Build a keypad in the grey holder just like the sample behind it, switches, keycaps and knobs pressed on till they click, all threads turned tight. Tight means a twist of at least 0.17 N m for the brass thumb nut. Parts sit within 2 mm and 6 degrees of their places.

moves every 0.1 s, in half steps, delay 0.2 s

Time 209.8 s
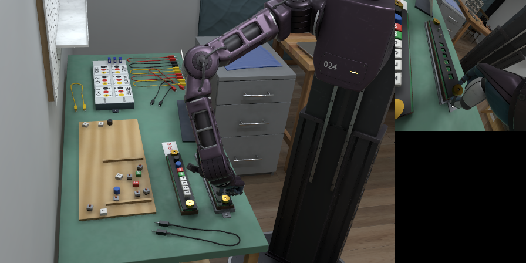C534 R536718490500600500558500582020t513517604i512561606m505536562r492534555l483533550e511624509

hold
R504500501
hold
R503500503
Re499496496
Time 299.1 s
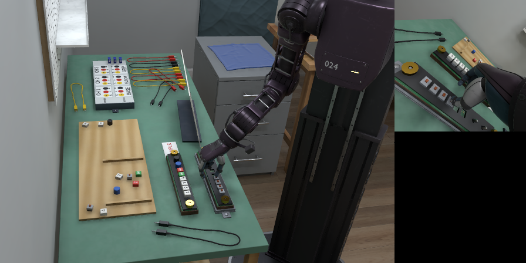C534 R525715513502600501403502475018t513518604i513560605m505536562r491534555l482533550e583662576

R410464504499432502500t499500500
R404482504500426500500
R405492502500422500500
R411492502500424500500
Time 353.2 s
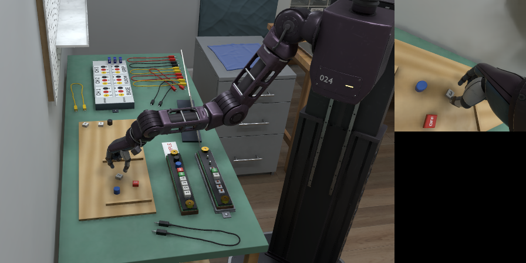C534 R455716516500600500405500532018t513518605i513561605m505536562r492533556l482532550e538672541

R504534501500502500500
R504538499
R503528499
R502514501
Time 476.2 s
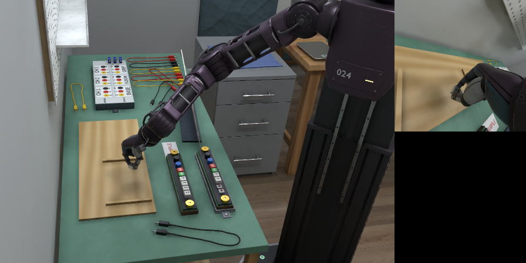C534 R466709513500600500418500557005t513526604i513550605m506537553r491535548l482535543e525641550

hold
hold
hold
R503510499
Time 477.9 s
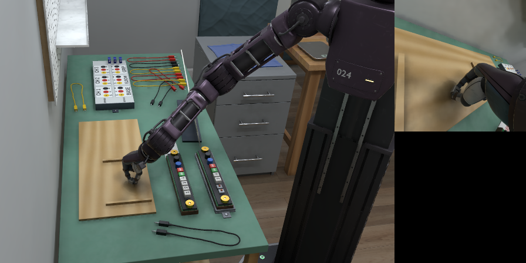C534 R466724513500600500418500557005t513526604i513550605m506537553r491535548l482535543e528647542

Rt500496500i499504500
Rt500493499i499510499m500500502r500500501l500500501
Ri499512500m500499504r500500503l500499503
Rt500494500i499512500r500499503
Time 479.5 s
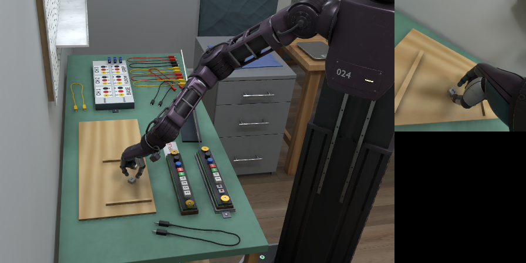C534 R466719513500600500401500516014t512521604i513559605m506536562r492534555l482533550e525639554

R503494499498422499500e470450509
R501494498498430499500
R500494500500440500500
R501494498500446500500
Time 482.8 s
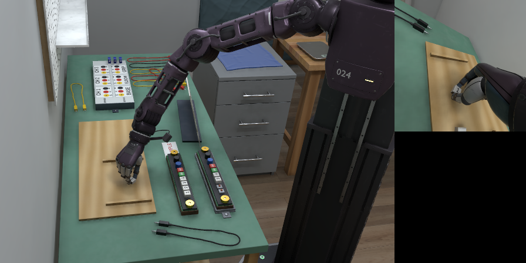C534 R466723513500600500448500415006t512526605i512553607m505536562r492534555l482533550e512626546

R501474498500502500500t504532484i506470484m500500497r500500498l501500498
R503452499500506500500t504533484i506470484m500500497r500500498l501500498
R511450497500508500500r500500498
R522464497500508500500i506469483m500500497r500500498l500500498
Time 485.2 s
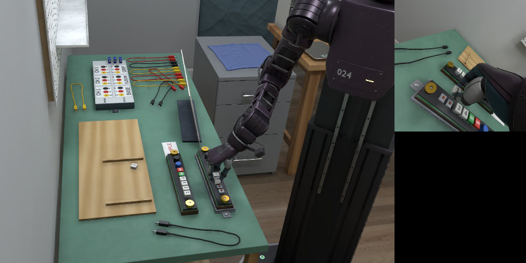C534 R531710500500600500403500477005t512527604i513551606m506537553r491535547l482535543e576654569

hold
hold
hold
hold
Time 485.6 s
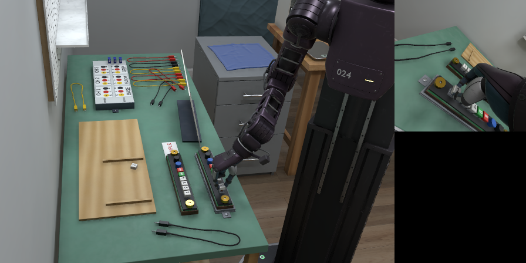C534 R534714500500600500403500478005t512527604i513551606m506537553r491535547l482535543e579655568

hold
Rt507532484i506470483r500501500
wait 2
R501504496500508500500
R501508496500512500500
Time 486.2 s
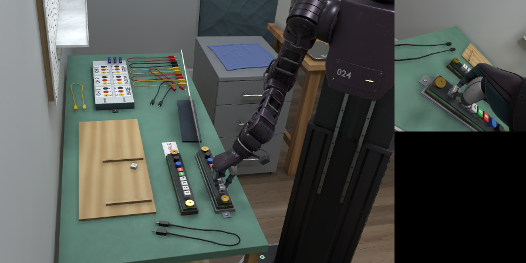C534 R534714500500600500403500478005t514527604i513551606m506537553r491536547l482536543e579655568

R501510496500510500500t501532484
R501508498
R501508498
R500510500t499531485
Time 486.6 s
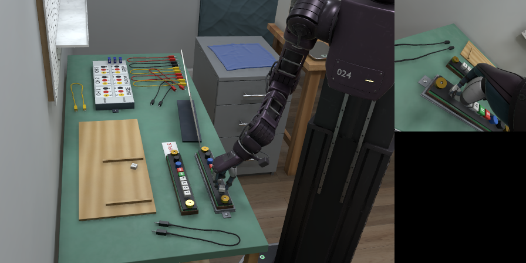C534 R534715499500600499401500483004t518527604i513551605m506537553r491536547l482536543e581656566

R500510500
hold
hold
Rt498531485
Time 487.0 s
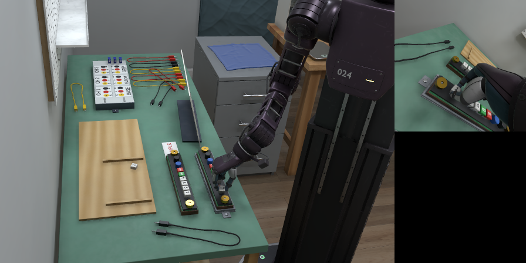C534 R534716499500600499401500484004t518527604i513550605m506537553r491536547l482536543e581657565

hold
hold
R502512501
R501516498
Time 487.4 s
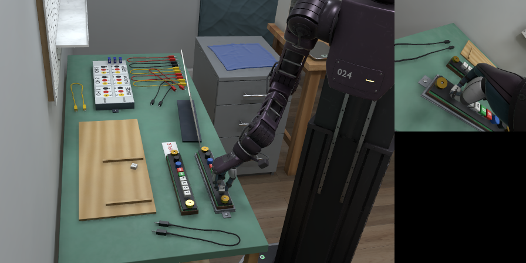C534 R534716499500600499401500484004t517527604i513550605m506537553r491536547l482536543e581657565

R501518498
R501520498
hold
hold
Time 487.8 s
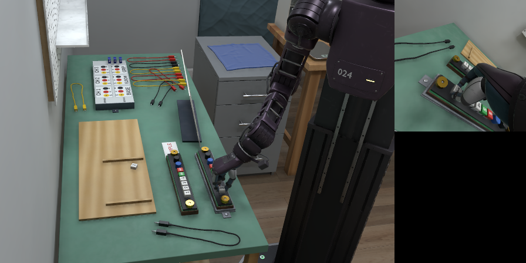C534 R534717499499600499401499483005t514527604i513550605m506537553r491536547l482536543e581657565

R502504501
R502496501
hold
R501500498
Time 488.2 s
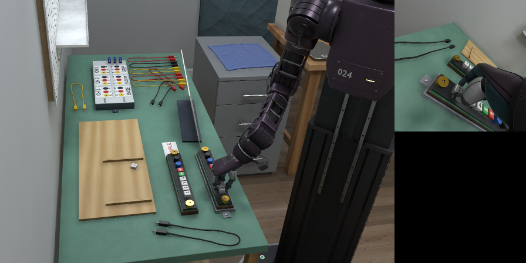C534 R534717499500600499401499483005t513527604i513551605m506537553r491536547l482536543e582657565

hold
Rt501532484i506470483
hold
hold
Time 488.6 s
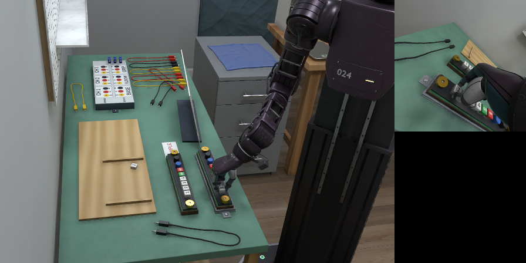C534 R534717499500600500401500484005t513527604i513551605m506537553r491536547l482536543e582657565

hold
R500502500t506531485
hold
hold
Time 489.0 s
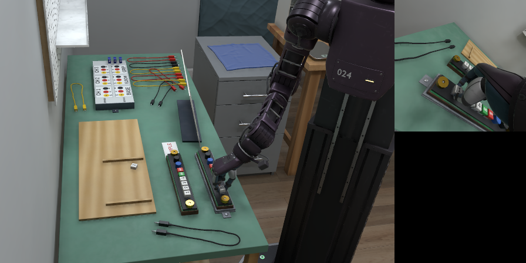C534 R534717499500600500401500483004t509527604i514551605m506537553r491536547l482536543e582657565

R500498500t507531485i505470484
R500496500
R500494500
R501490498
R501490498t507532484e492498504
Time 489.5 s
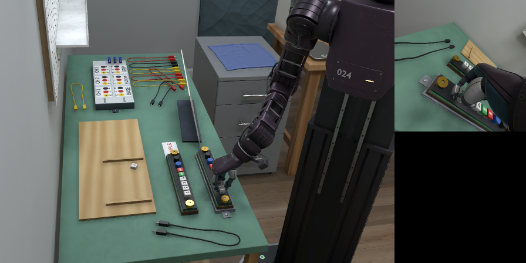C534 R534716499500600500401500484005t510527604i514551605m506537553r491536547l482536543e582657565

R501492498
hold
hold
hold
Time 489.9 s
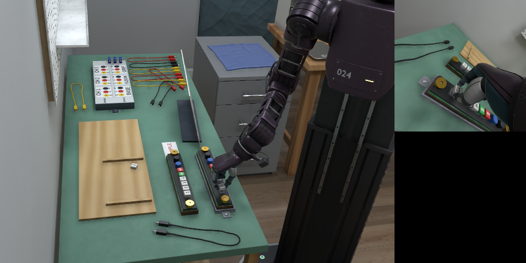C534 R534715499500600500401500484004t510527604i514551606m506537553r491536547l482536543e581656566

hold
hold
Rt509532484
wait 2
R485480499
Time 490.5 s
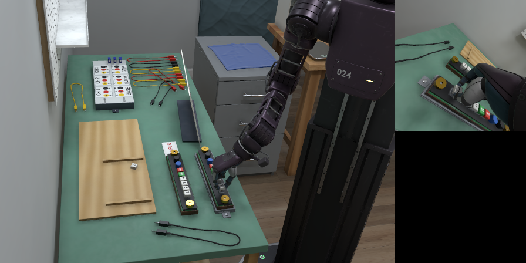C534 R534715499500600500401500483005t512527604i514551606m506537553r491536547l482536543e581656566

R466462499500502500500
R425464503500504500500
R389480503500506500500t501532484
R368492505502508501500e407500482
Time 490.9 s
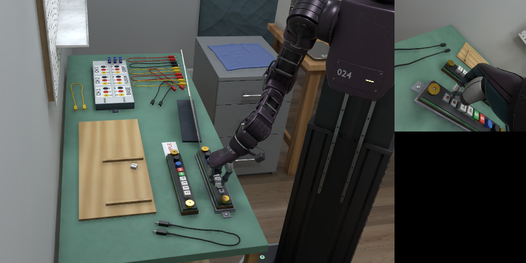C534 R529710500500600499401500484004t517527604i513551606m506537553r491536547l482536543e578656566

R365498506502510501500e407496476
R365498506500512500500e411494470
R370498505500512500500t499531484i506469483e416492466
R370502505500510500500
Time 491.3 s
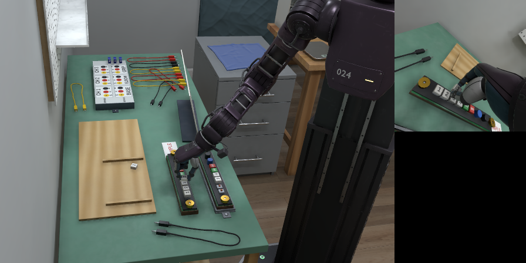C534 R502709501500600500400500490004t517528604i513551606m506537553r491536547l482536543e561656563

R378514506500508500500
R406538505499506502500
R446558503501504503500
R481558500
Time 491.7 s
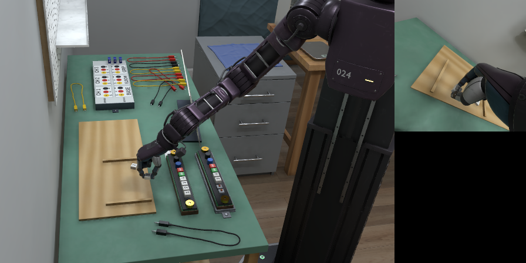C534 R476711501501600500400501497004t515528604i513551606m506537553r491536547l482536543e545654554

R498542499
R505522497499500502500
R503508499
R503502499
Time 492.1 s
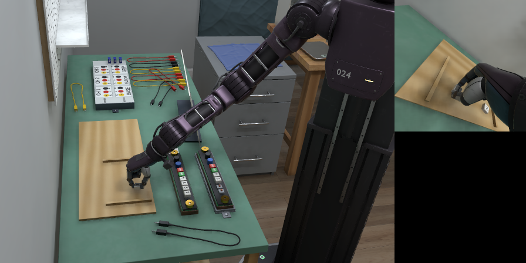C534 R472721502500600500400500498004t515528604i513551606m506537553r491536547l482536543e542656547

Rt500531485
hold
hold
hold
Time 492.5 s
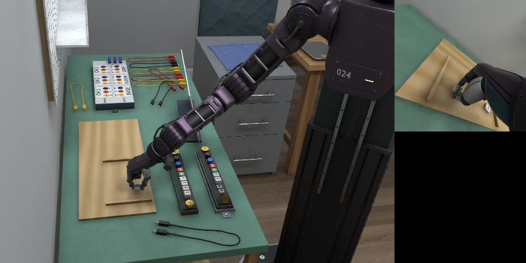C534 R472722502500600500400500498004t514528604i513551606m506537553r491536547l482536543e543656546

hold
Rt508531485
R503498499
Rt513530485
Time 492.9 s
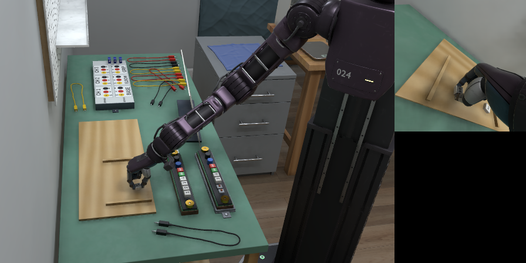C534 R472722502500600500400500498003t505529603i514551606m506537553r491536547l482536543e543656546

hold
hold
R502504501t513531485
R502508501
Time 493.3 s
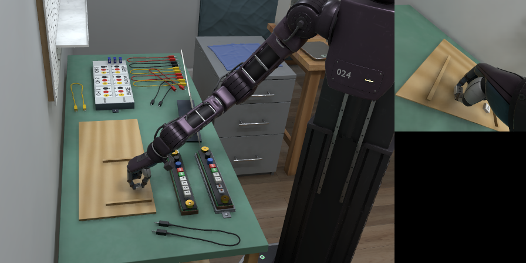C534 R472721502500600500400500498003t507528604i514551606m506537553r491536547l482536543e543656546

R501512498
R501512498
hold
hold
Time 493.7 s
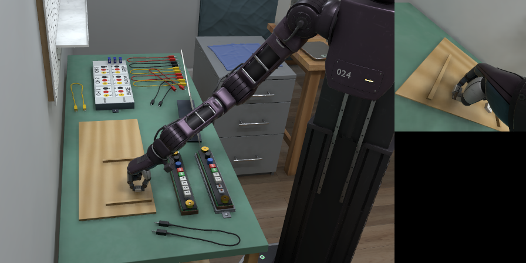C534 R472723502500600500400500498005t513527604i514551606m506537553r491536547l482536543e543657546

Rt502525489i504476489
Rt499509497i501492497
Rt498499500i500501500
Rt498497500i500503500
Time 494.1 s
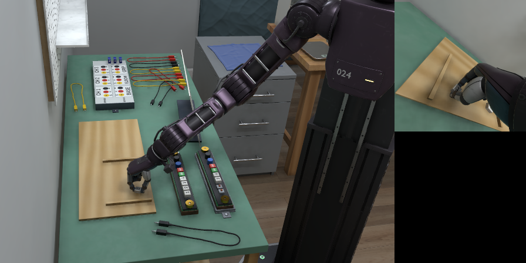C534 R472724502500600500400500498005t518527605i513551606m506537553r491536547l482536543e543657545

Rt499495500i500505500
Rt497491500i500510500m500500502r500498502l500498502
Rt496492500i499511500m500499506r500499502l500499502
Rt495493500i499510500m500499507r500498506l500499504
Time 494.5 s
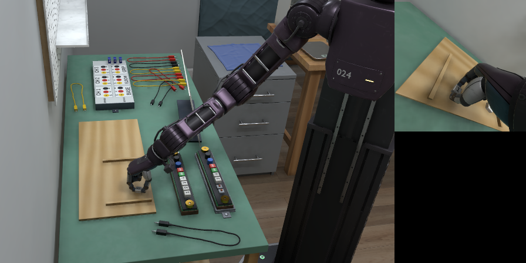C534 R472724502500600500400500498010t516523605i513554605m506537553r491536547l482535543e543657545

Rt496495499i499507499m500499506l500499502
Rt497497499m500500504r500500503l501498503
Rt499500500i500499500r500500503l501499504
Rt501512498i501490499r500500502l501500503
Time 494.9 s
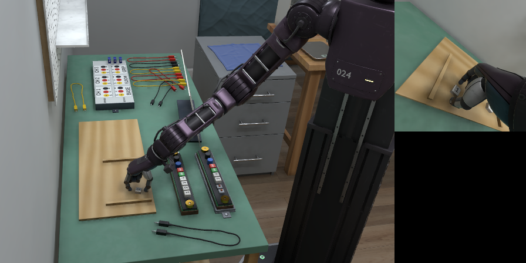C534 R472724502500600500400500498022t512516604i512565605m506536560r491534553l481534547e543657545

Rt503524495i503478496m500500498r500500499l500501500
Rt504533488i504470490m500500497l501500498
R501496498t503524491l501500498
R503474499t502516495i502485495m500500497r500500498l501500498
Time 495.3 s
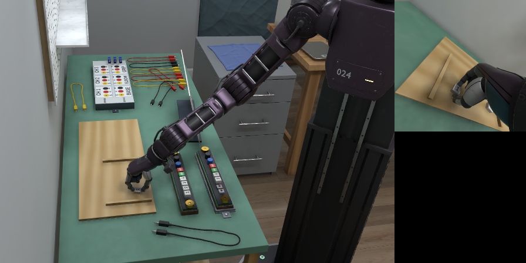C534 R472724502500600500400500498005t513528602i514554603m506536561r491534554l482533549e543657545

R507448498t500507499i501494499r500500498l500500498
R530428497500496500500t500498501i500503501m500500497r500500498
R563424495500490500500t500494501i499506501r500500498l500500498e518484559
R597446492500488500500e539490561
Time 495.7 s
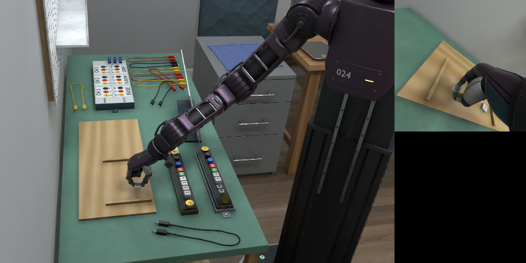C534 R473717502500600500400500498005t513528603i514554604m506536557r492534551l482533546e543656548

R617478490501486498500t500493501i499503501m500500502r500500501l500500501
R628498490501486498500t500494501m500500505r500500503l500500503
R630502488501484498500m500500505
R630502488500486500500m500500505
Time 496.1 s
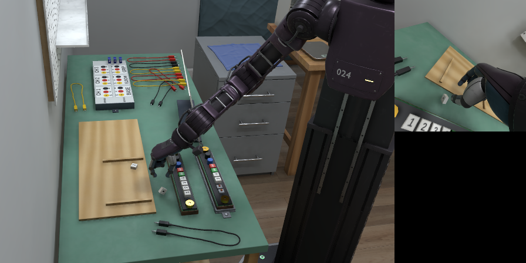C534 R492708501500600500401500490014t513522604i513560605m506536557r492534551l482533546e550654559

R628502490500488500500m500500502r500500502l500500501
R611504490500490500500l500500501e566498518
R592506490501492498500r500500502l500500501
R557514494l500500501
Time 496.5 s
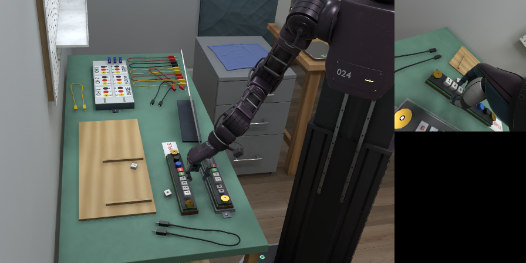C534 R518708499499600500402499481017t513518605i512560606m506536562r492534554l482533548e567656565

R531520496r500500501
R511516497
Rl501500501
hold
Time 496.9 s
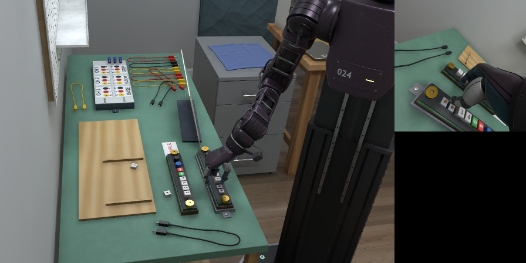C534 R529711499500600500402500478017t513518605i512560606m506536562r492534555l482533549e575656567

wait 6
R499500497
hold
hold
hold
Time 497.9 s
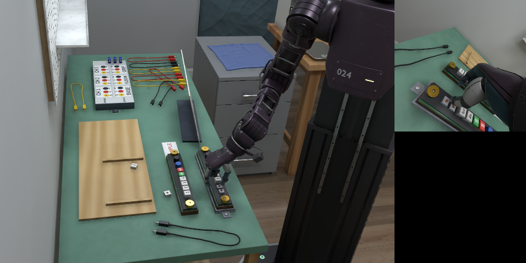C534 R529711499500600500402500478017t513518605i512560606m506536562r492534555l482533550e576656567

R502510494
R503518492
R503514492
R501506496
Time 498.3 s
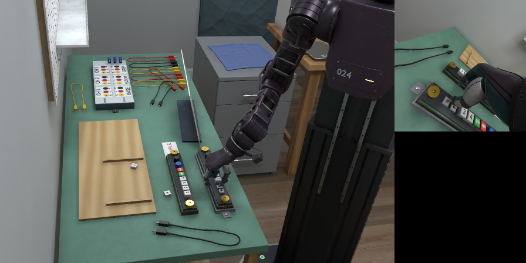C534 R529713498500600500402500478017t513518605i512560606m506536562r492534555l482533550e576656566

R501512498
R501520498
R501524498
R502526501
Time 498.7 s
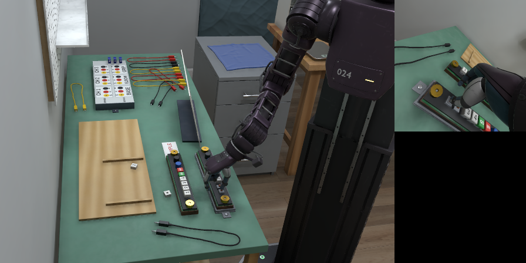C534 R529715498500600500402500478017t513518605i512560606m506536562r492534555l482533550e576657565

R500526500t501501500
hold
hold
hold
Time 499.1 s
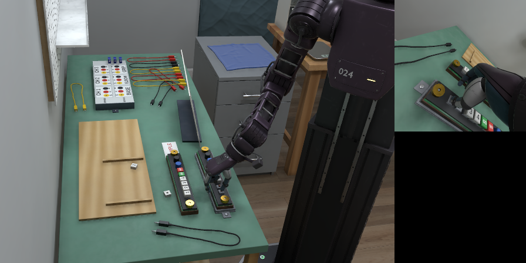C534 R529716497501600500403501478017t511519604i512560606m506536562r492534555l482533550e576657564

R497496503t503501502
R495472503
R485464499e487492513
R483468501
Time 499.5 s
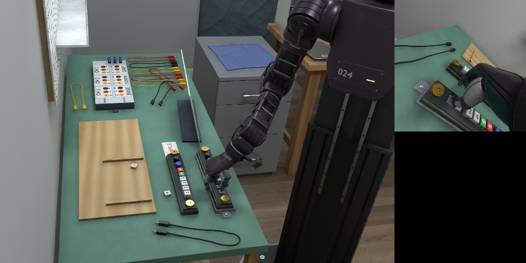C534 R529715498502600500402502478017t513519605i512560606m506536562r492534555l482533550e576657564

R487482500t499499500
Rt499499499
hold
hold
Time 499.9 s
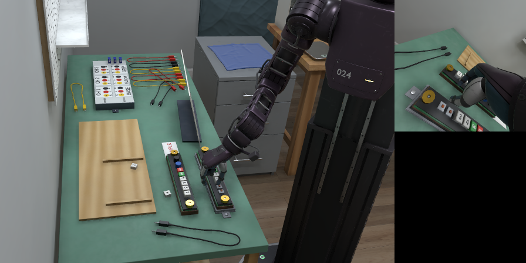C534 R526710498500600500402500478017t513519605i512560606m506536562r492534555l482533550e573656566

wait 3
R481494500
R457490503500498500500
R429492506500492500500
R408496510500484500500
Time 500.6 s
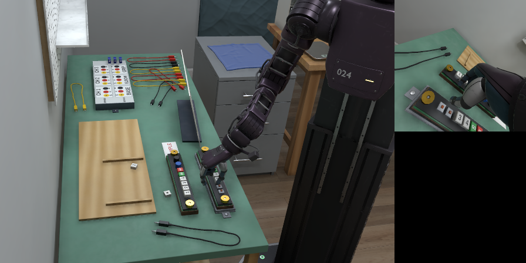C534 R525709498500600500402500478017t513518604i512560606m506536562r492534555l482533550e572656566

R395498512500480500500
R398500510500480500500e408460510
R411504508499486502500e423466502
R429508506499490502500e445476494
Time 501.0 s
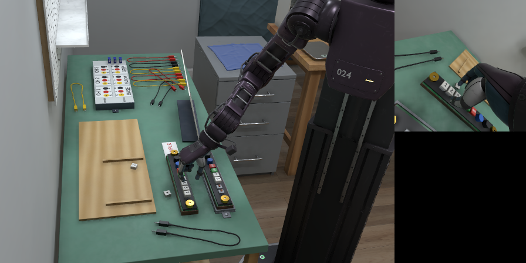C534 R507709500500600500405500469017t513518604i512560606m506536562r492534555l482533550e557652568

R459516503
R485520501
R500516500
hold
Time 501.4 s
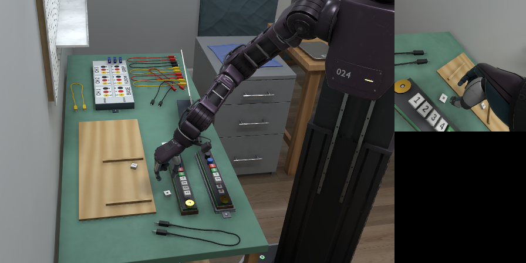C534 R492711501500600500408500461017t513518604i512560606m506536562r492534555l482533550e545647567

hold
hold
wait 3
R503502499504482501500
R506502500508462503500
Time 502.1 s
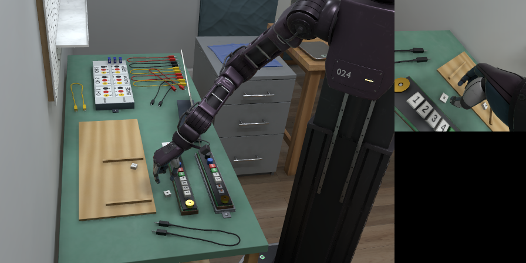C534 R492713501500600500408500462017t513518604i512560606m506536562r492534555l482533550e546648566

R508502501512440508500
R511504499513426511500
R511504499513416513500
R510504501510414514500
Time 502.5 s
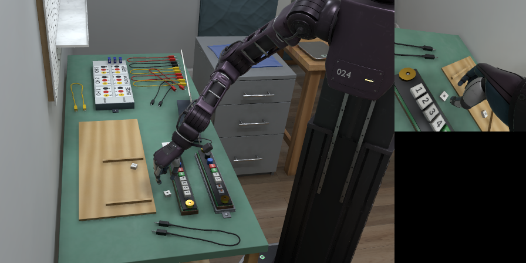C534 R492713501497600504419500441017t513518604i512560606m506536562r492534555l482533550e541642569

R512504502510412516500
R512504502507414517500
R510504501503414518500
R507506504500416519500
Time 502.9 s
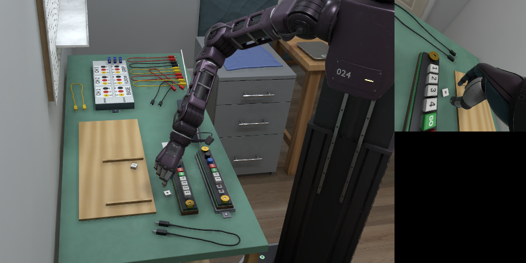C534 R494714502483598506467500406017t513518604i512560606m506536562r492534555l482533550e527628569

R506506506499426516500
R506506506498440512500
R509512505498460506500
R509518503499480502500
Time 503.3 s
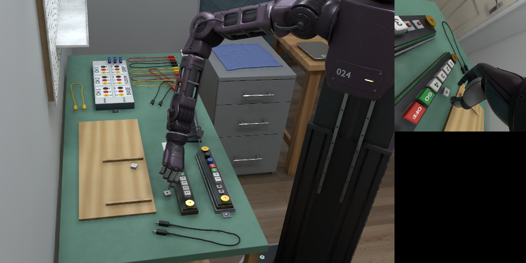C534 R495716502470595493524500403017t513518604i512560606m506536562r492534555l482533550e516618561

R508514501
hold
R503500499500500500500
hold
